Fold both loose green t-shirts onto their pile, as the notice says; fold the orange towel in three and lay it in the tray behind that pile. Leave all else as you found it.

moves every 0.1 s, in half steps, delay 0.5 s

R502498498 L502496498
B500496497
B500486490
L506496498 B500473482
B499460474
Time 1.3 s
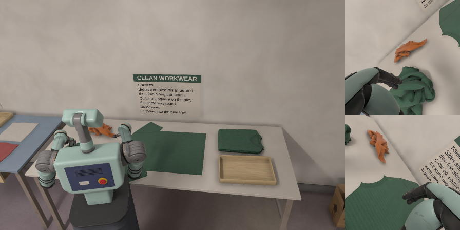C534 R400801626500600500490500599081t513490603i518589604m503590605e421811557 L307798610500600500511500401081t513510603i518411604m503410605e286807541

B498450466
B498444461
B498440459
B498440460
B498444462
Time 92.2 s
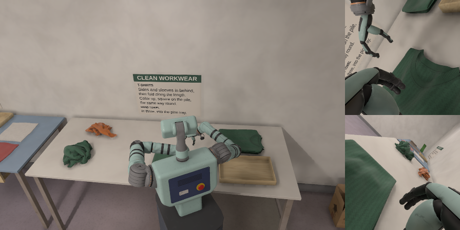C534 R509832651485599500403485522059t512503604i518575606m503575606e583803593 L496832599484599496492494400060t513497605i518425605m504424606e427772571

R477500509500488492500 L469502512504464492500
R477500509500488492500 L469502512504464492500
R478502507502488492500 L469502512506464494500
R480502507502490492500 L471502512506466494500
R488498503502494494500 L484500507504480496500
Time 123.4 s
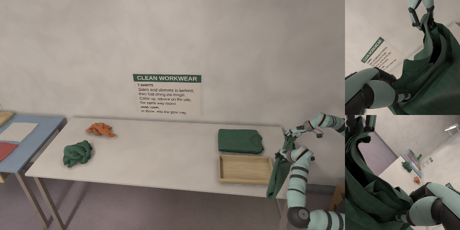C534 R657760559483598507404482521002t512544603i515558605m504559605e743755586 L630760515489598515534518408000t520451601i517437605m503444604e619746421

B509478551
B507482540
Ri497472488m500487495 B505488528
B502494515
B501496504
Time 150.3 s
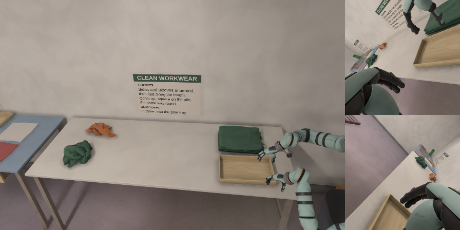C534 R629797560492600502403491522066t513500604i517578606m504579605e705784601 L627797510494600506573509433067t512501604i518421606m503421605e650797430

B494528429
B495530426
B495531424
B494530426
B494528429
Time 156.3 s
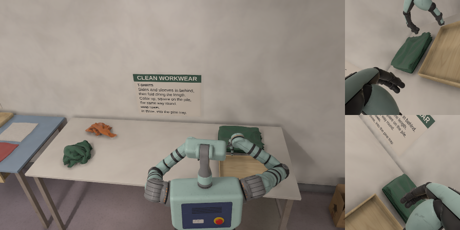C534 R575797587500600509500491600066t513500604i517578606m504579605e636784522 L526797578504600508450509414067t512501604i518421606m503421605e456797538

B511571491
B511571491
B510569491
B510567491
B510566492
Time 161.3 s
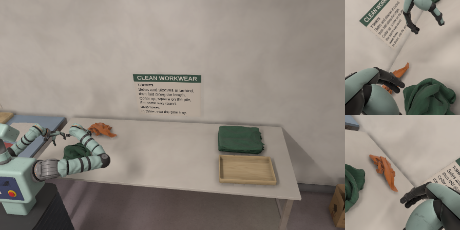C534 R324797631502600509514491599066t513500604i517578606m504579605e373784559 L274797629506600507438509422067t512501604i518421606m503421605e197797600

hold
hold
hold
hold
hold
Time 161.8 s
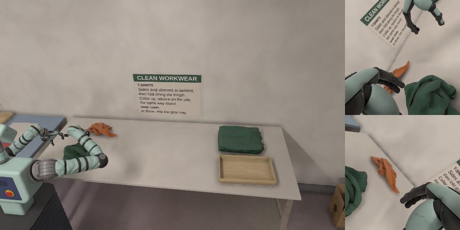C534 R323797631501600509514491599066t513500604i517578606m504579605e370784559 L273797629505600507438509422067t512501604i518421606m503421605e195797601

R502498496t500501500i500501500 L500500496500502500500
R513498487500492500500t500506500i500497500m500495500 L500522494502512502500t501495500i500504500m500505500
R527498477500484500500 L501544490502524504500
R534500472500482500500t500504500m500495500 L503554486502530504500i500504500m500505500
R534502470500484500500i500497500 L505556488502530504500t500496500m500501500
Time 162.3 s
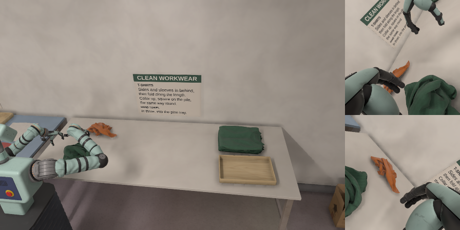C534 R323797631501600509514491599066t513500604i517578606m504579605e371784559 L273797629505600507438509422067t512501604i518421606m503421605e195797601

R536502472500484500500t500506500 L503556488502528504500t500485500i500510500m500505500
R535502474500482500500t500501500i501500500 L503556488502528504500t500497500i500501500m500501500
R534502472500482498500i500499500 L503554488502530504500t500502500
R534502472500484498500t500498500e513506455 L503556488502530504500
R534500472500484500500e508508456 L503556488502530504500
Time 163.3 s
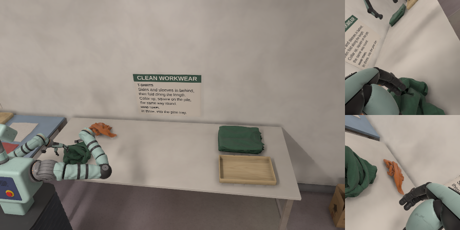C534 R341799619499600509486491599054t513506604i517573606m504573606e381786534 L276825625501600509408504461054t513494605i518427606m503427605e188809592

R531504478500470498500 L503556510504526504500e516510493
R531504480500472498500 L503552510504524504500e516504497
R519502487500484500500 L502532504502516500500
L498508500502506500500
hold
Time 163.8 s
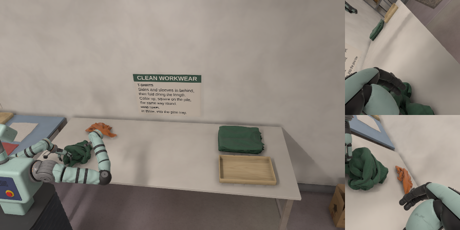C534 R350801613496600508461491591055t513506604i517573606m504573606e382787524 L277842626500599512401501486055t513494605i518427606m503427605e189812590

hold
hold
R498496498
L500496498
hold
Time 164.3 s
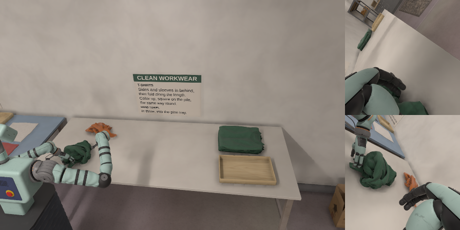C534 R355802610495600508449490585055t513506604i517573606m504573606e382788522 L278850628500599514400500499055t513494605i518427606m503427605e191813589

L498496498
hold
hold
L498510502
L500524506
L502530506
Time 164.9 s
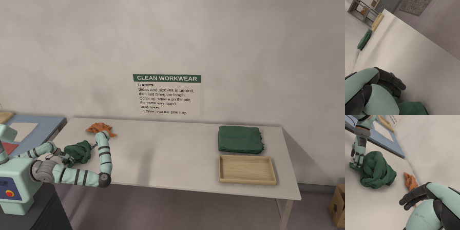C534 R355802610495600508449491586055t513506604i517573606m504573606e382788522 L278850628499599514400500499055t513494605i518427606m503427605e191813589

L502528504
L500520502
L498510500
L496508498
L496508498
hold
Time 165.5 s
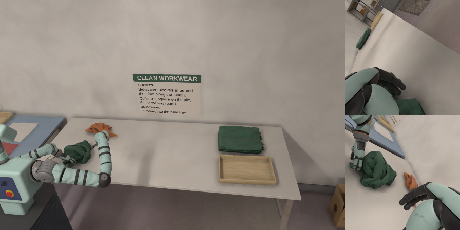C534 R355802610495600508449491586055t513506604i517573606m504573606e382788522 L279856629499599514400500498055t513494605i518427606m503427605e193814588

hold
Lt500498500i500502500m500503500
Lt500496500i500504500m500505500
Lm500505500
Lt500496500i500505500m500505500
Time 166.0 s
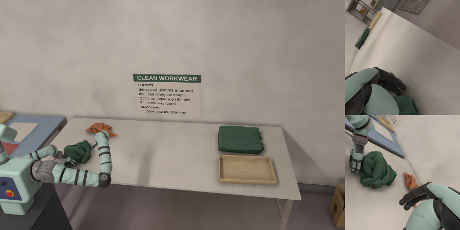C534 R355802610495600508449491586055t513506604i517573606m504573606e382788522 L279859629500599514400500498055t513494605i518427605m503427605e193814587

Lt500496500i500505500m500505500
Lt500496500i500505500m500505500
Lt500496500i500505500m500505500
Lt500496500i500505500m500505500
Lt500496500i500505500m500505500
Lt500496500i500505500m500505500
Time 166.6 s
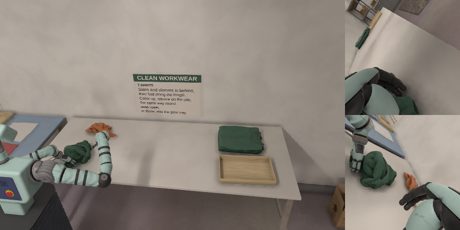C534 R355802610495600508449491586055t513506604i517573606m504573606e382788522 L279859629500599514400500498045t513489605i518430605m503434605e193815587

Lt500496500i500505500m500505500
Lt500495500i500505500m500505500
Lt500495500i500506500m500505500
Lt500495500i500506500m500506500
Lt500495500i500506500m500506500
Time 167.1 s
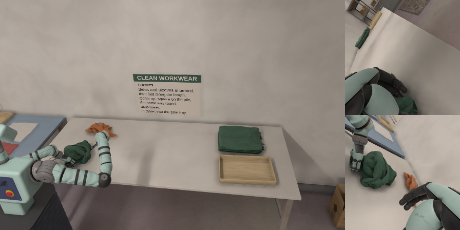C534 R355802610495600508449491586055t513506604i517573606m504573606e382788522 L279859629500599514400500498033t513484605i517435606m504442605e193815587

Lt500495500i500507500m500506500
Lt499495500i500507500m500506500
Lt499495500i500508500m500506500
Lt500494499i501508499m500506499
Lt500494499i501509499m500507499
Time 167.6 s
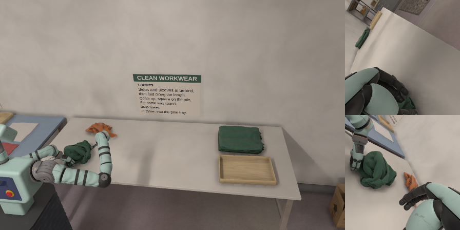C534 R355802610495600508449491586055t513506604i517573606m504573606e382788522 L279859629500599514400500498020t513478605i517441606m504449606e193815587

Lt500494499i500508499m500507499
Lt500495500i500506500
Lt500496500i500506500
Lt500499499i500507498m500503498
Li500508498
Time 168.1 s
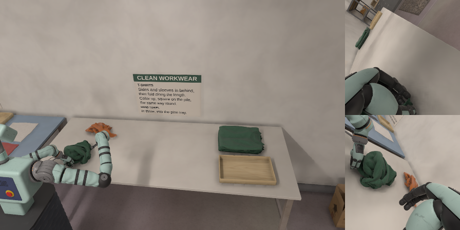C534 R355802610495600508449491586055t513506604i517573606m504573606e382788522 L279859630500599514400500498006t513472605i518449606m503456606e193814587

Lt501487496i499507497m501506497
Lt503471488i498516492m502511494
Lt505458477i497523486m502516491
Lt506457473i497527483m502517489
Lt506459476i498525485m503515490
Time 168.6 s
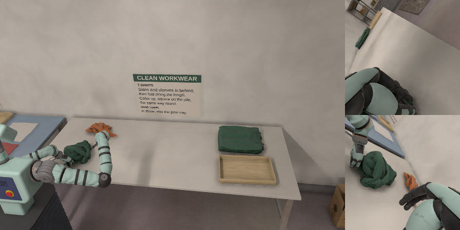C534 R355802610495600508449491586055t513506604i517573606m504573606e382788522 L279859630500599514400500498003t513473605i518457606m503459606e193814587

Lt506459475i498526484m502516489
Lt506458473i497527483m502517489
hold
L500496498
L498482494498498496500
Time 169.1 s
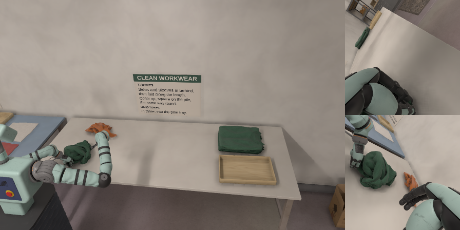C534 R355802610495600508449491586055t513506604i517573606m504573606e382788522 L279859630499599514400500498000t513470605i518457605m503459607e193814587

L498466492498496494500
L499458490498496494500
L499458490498496494500t506458473
L497458490498496494500
L496458492498496494500
L499458490498494494500
L499454490498494494500
L498438498499494490500
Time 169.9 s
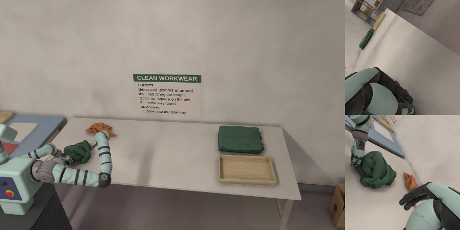C534 R355802610495600508449491586055t513506604i517573606m504573606e382788522 L279852628503599513400503496000t513470605i518457605m503459607e191814588

L500420506499492484500
L501412510499492482500e497486512
L501410510499492484500e501486514
L502410508499490484500
L502412508501490482500
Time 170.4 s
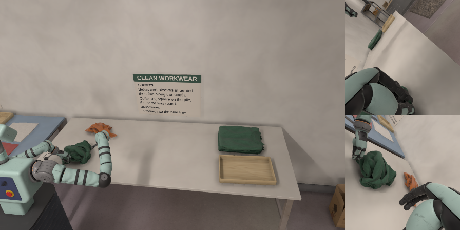C534 R355802610495600508449491586055t513506604i517573606m504573606e382788522 L279842626507599512401508491000t513470605i518457605m503459607e188813589

L502412508501492482500
L502410508501492482500
L501410510501490482500
L501412510499490484500
L502412508499492484500e511476517
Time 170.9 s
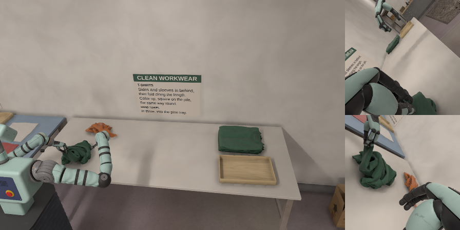C534 R355802610495600508449491586055t513506604i517573606m504573606e382788522 L280819628521597512404523483000t512470605i518457606m503459607e187809593

L500412508501492482500e513478515
L500410508501490482500e513474517
L502416506501492484500
L500448502501496490500
L498482500
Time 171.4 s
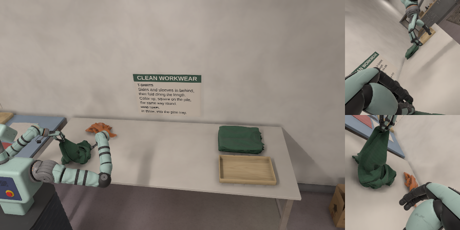C534 R355802610495600508449491586055t513506604i517573606m504573606e382788522 L282793632536592515412539474000t512470605i518457606m503459607e188800599

hold
hold
hold
hold
hold
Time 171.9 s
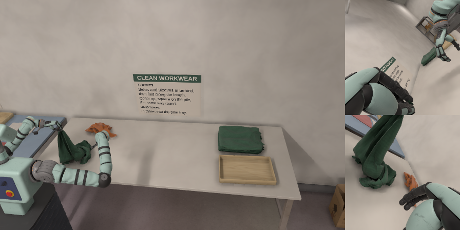C534 R355802610495600508449491586055t513506604i517573606m504573606e382788522 L283774634546587517419549469000t512470605i518457606m503459607e190795602

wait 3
R500488498502498502500 L490460503502496492500
R504480498506496504500 L483422511507494486500
R506478498508496504500 L481410513509494484500
R506478498508496504500 L483410511507494484500e507468514
R504478500508496504500 L483410511507492484500e509468515
R506478500510498505500 L483412513509492484500e507466514
R506478498510498505500 L481412513509494484500e505464512
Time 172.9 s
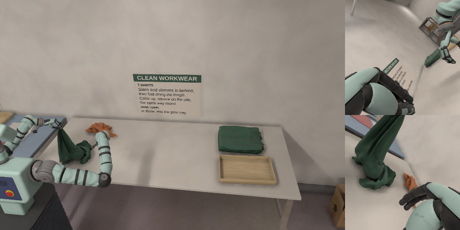C534 R355801610494599509448489585055t513506604i517573606m504573606e382788522 L282769635549585520421553469000t512470605i518457606m503459607e190794603

R506476498508498504500 L481410511507494484500e507462512
R504478498508496506500 L481410511507492484500e509462513
R504478498508496506500 L481412511509492484500
R504478500508496504500 L483412511509494484500
R506478500510498505500 L483412511507494484500
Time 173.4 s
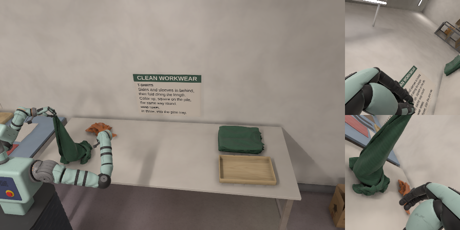C534 R358795611488598518446479582055t513506604i517573606m504573606e381789521 L277742640560575529432567468000t512470605i518457606m503459607e191781608

R504478498510498505500 L481410511507492484500
R504476498508496504500 L481412509509492484500
R504476500508496506500 L484412505509494484500e518460503
R504476500510498507500 L488414499509496486500e522454503
R502474498510498507500 L490414497509496488500e518452501
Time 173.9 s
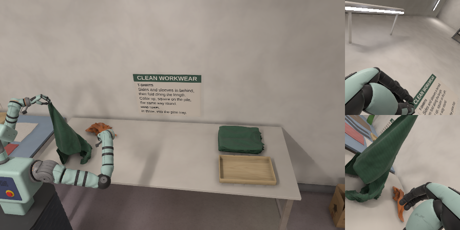C534 R359790611483595525445470578055t513506604i517573606m504573606e381791521 L274718644567564537444577469000t512470605i518457606m503459607e192770611

R502476498510496507500 L490416497509496488500e518454499
R502474500510496507500 L490414495509496488500
R502476500510496507500 L490416495509496488500
R502476500510496507500 L488414497509496486500
R502474500508498508500 L488414497509496486500
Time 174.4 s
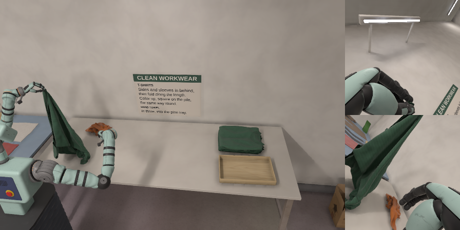C534 R361784612476592532445460574055t513506604i517573606m504573606e380792522 L271695646572552545455585472000t512470605i518456606m503459607e196756612

R502474498508498508500 L490414497509496488500
R502476498510496507500 L490414497507496488500
R500476500510496507500e493512516 L490414495507496486500
R502474500510498507500 L488416495509494486500
R502474500510498507500 L488416497509494488500
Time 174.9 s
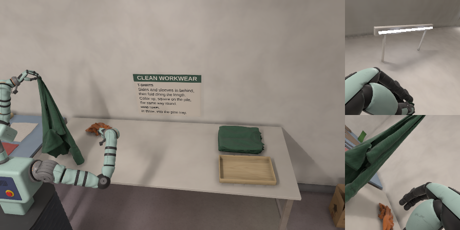C534 R362778613470587538445451568055t513506604i517573606m504573606e380792523 L269674646576542550464591477000t512470605i518456606m503459607e199745611

R500476500510496507500 L488420497509496488500
R500484498506498504500 L492450496
L494482496
L496496498
hold
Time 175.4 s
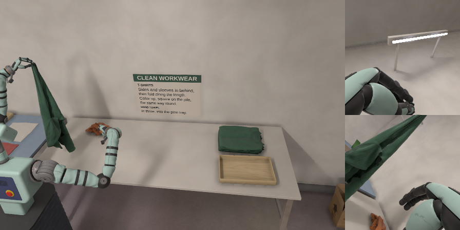C534 R363771613462581545448441562055t513506604i517573606m504573606e379794526 L267648647578530555476595483000t512469605i518456606m503459607e204725605

hold
L496496496
R496496496
hold
R496496498
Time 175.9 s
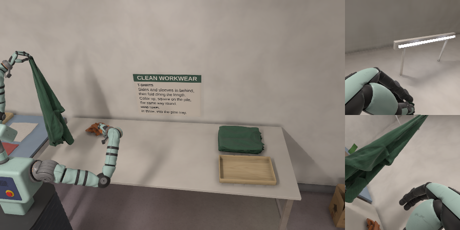C534 R363770614460579546448439560055t513506604i517573606m504573606e379794527 L267642647578526556479596484000t512469605i518456606m503459607e205721603

hold
hold
hold
hold
hold
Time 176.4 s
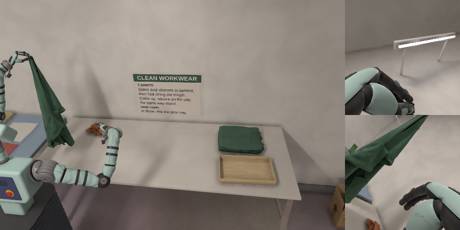C534 R363770613460579546448439560055t513506604i517573606m504573606e379794527 L267642646578526556479596485000t512469605i518456606m503459607e205721603

hold
hold
hold
hold
hold
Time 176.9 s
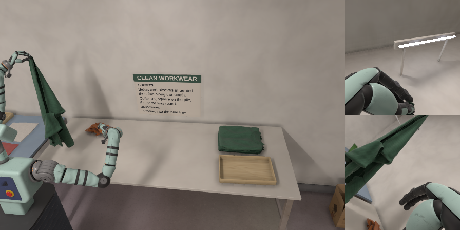C534 R363770614460579546448439560055t513506604i517573606m504573606e379794527 L267642647578526556479596484000t512469605i518456606m503459607e205721603

hold
hold
hold
hold
hold
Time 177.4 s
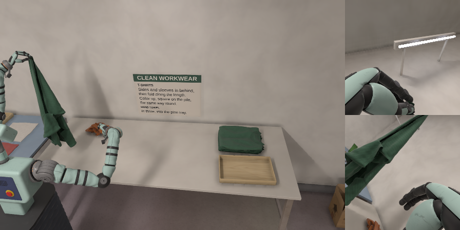C534 R363770614460579546448439560055t513506604i517573606m504573606e379794527 L267642647578526556479596484000t512469605i518456606m503459607e205721603

hold
hold
hold
hold
hold
